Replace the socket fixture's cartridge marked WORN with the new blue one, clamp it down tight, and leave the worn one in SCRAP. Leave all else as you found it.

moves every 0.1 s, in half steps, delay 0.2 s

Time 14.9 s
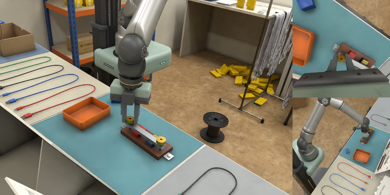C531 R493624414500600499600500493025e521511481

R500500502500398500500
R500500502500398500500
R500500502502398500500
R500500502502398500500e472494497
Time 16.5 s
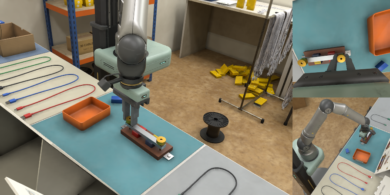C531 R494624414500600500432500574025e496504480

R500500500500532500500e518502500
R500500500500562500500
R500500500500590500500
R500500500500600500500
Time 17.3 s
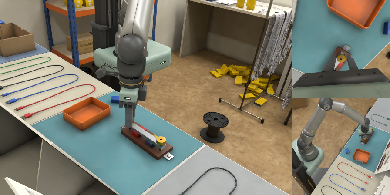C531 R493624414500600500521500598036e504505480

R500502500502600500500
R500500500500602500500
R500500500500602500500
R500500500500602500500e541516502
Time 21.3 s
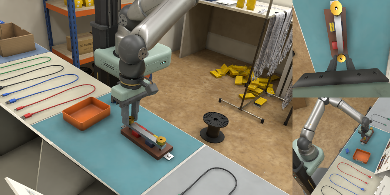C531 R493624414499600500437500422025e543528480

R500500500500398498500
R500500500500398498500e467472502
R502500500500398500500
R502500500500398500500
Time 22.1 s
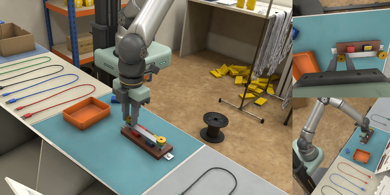C531 R493624413500600499579500438025e528515481

R500500502502398500500
R500500502500398500500
R500500502500398500500
R500500502500398500500
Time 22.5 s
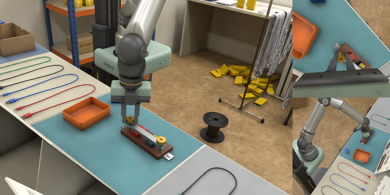C531 R493624413500600499599500513025e519510481

R500500502500398500500e469490499
R500500502502398500500
R500500502502398500500
R498500501500400500500
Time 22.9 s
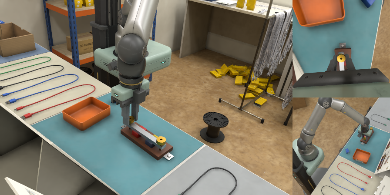C531 R494624413501600500560500580025e511507481

R498500501500398500500
R498500501500398500500
R498500501500402500500
R498500500500416500500e478498499
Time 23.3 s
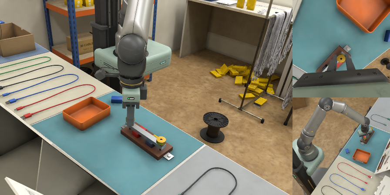C531 R494624414500600500486500599025e503505480

R498500500500436500500
R498500500500464500500
hold
hold
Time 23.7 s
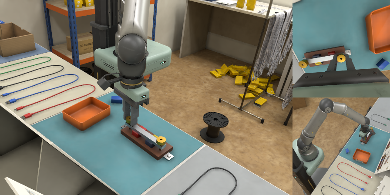C531 R494624414500600500434500575025e498504480

R498500500500514500511
R498500500500532500500
R502500500500562500500
R500500500500590500500
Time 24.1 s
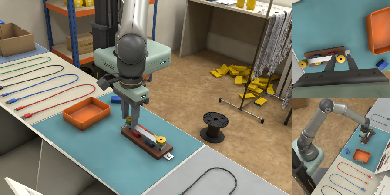C531 R493624414500600500438500578036e497504480

R500500500500602500500
R500500500500602500500e539508501
R502500500500602500500
R502500500500602500500
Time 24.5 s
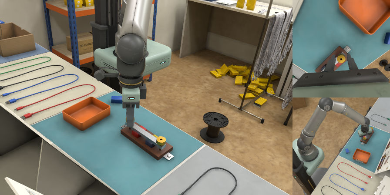C531 R493624414501600500502500600036e502505480

R498500500502602500500
R500502500502602500500
R500500500500600500500e539514501
R500500500500600500500
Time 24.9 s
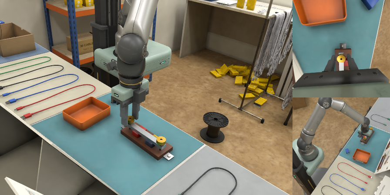C531 R493624414500600500573500569036e510507481

R500500500500602500500
R500500500500602500500
R500500500500602500500e541520502
R500502500500602500500
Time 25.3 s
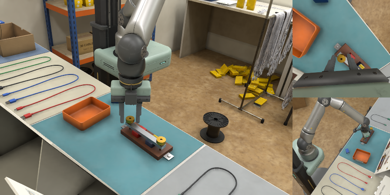C531 R493624414500600500600500497036e519510481

R500502500500602500500
R500500500500602500500
R500500500500602500500e541528500
R500500500500602500500
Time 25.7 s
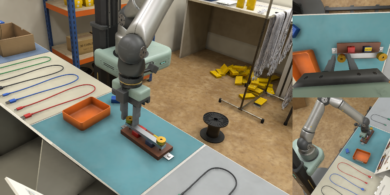C531 R493624414500600500568500427036e527514481

R500500500500602500500
R500500500500602500500
R500502500500602500500e535534498
R500502500500600500500
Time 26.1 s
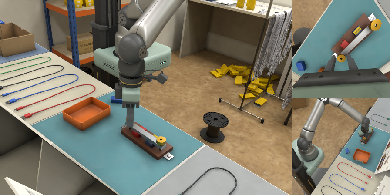C531 R493624414500600500495500400036e536520480

R500500500500600500500
R500500500500602500500e529534499
R500500500500602500500
R500500500500602500500
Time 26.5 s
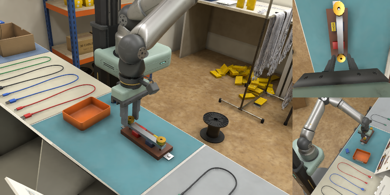C531 R493624414500600500426500433036e542528480

R500500500500602500500e523534497
R502502500500600500500
R500502500500586500500
R498500501500564500500
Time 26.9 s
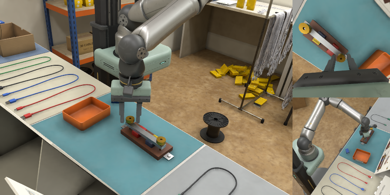C531 R494624414500600500400500505036e548535479

R500500500500536500500
hold
hold
hold
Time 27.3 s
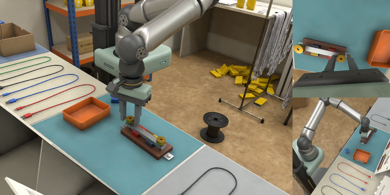C531 R493624414500600500410500545036e550539479

R500500500500486500482e502502500
R500500500500468500500
R500500502500438500500
R500500500500412500500
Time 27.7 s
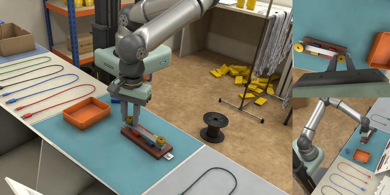C531 R493624414500600500407500537026e550539479

R500500500500400500500e483472502
R500500500500396500490
R500500500500398500500
R500500500500398500500e477470503
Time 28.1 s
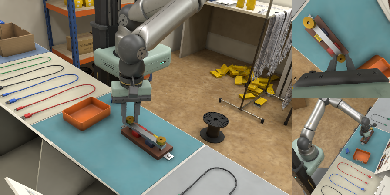C531 R493624414500600500404500471026e547534479

R500500500500398500500
R500500500500398500500
R500500500500398500500
R500500500500398500500e470470503
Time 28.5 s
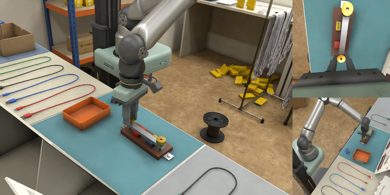C531 R493624414500600500454500411026e542527480

R500500500500398500500
R500500500500398500500
R500500500500398500500
R500500500500398500500e467476502
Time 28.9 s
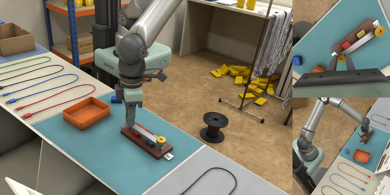C531 R493624414500600500530500405026e534520480

R500500500500398500500
R500500500500398500500
R500500500500398500500
R500500500500398500500e465482500
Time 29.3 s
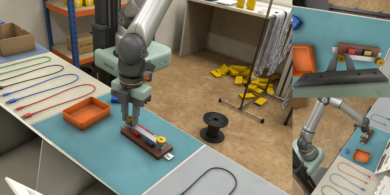C531 R493624414500600500589500455026e526514481

R500500500500398500500
R500500500500398500500
R500500500500398500500
R500500500500400500500e467488498
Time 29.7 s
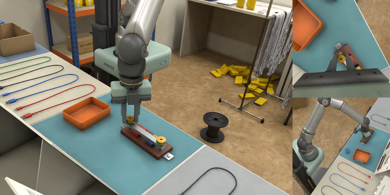C531 R493624414500600500595500532026e518509481

R500500500500398500500
R500500500500398500500
R500500500500398500500
R500500502500398500500
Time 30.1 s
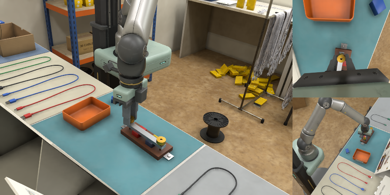C531 R493624414500600500544500590026e509506481

R500500502500398500500e471494499
R500500500500402500500
R500500500500416500500
R500500500500436500500
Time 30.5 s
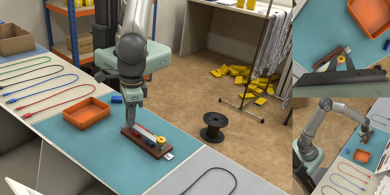C531 R494624414500600500467500594026e502505481

R500500500500464500500
hold
hold
R500500500500514500510
